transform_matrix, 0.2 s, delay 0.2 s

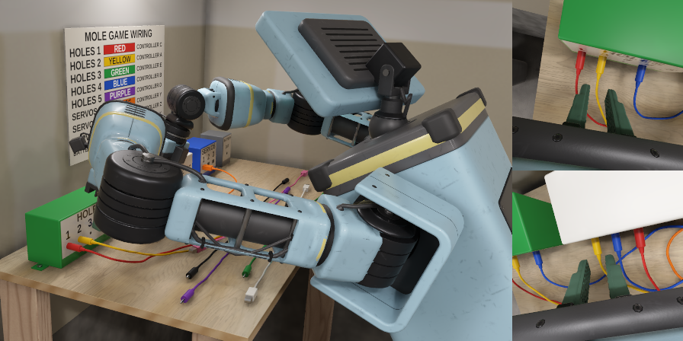R 649 39 91, 23 28 -93, 15 -96 -25, 22. L 598 245 91, 30 4 -95, 14 -99 0, 22. Base. Camera -98 961 506, 44 -85 -30, -88 -48 6
right matrix: 0.962 0.149 0.228 0.649 0.083 -0.957 0.277 0.039 0.260 -0.248 -0.933 0.091; gripper: 0.022
left matrix: 0.945 0.143 0.296 0.598 0.135 -0.990 0.045 0.245 0.299 -0.002 -0.954 0.091; gripper: 0.022
base: 0.000 0.000 0.000

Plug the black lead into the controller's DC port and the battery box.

right matrix: 0.962 0.150 0.228 0.649 0.083 -0.957 0.277 0.039 0.260 -0.248 -0.933 0.091
left matrix: 0.945 0.142 0.295 0.598 0.135 -0.990 0.045 0.245 0.298 -0.003 -0.954 0.090
base: 0.004 -0.026 -0.062
